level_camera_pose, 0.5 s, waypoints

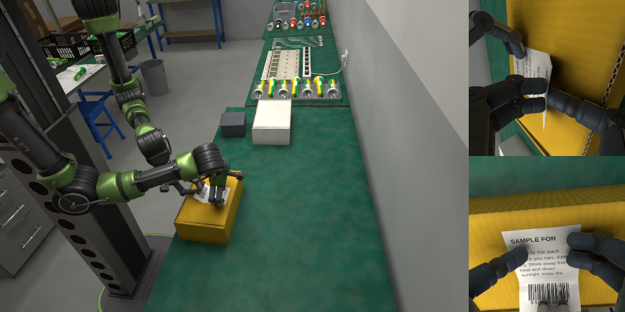R -121 705 661, -6 100 2, -22 0 -98, 37, tips 0 -27 128, 12 27 129, -12 26 131. L -191 692 676, 73 67 -16, -65 74 15, 0, tips 0 7 129, 12 -7 130, -12 -7 131. Base. Camera 796, -7 63 78, 99 11 0
R470676415494600502478500402037t500500500i500500500m500500500 L452673419573567484435574515000t500500500i500500500m500500500 B500500500

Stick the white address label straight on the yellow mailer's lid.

R463674417493600502478500402037t500499502i500499502m500499499 L453673419t500495497i500503498m500505497
